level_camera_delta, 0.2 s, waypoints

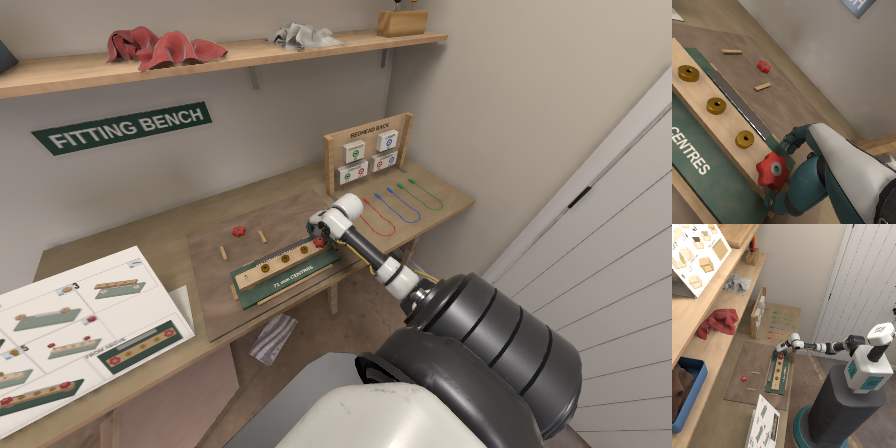R -57 621 523, 0 100 1, -74 0 67, 65, tips 15 7 124, 24 88 125, 7 87 125, -10 41 66, -22 40 59. Base. Head -42 46. Camera 699, 0 72 69, 100 0 0

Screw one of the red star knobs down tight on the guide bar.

R496502488500500500501t500500500i500500500r500500500l500500499 B500500500
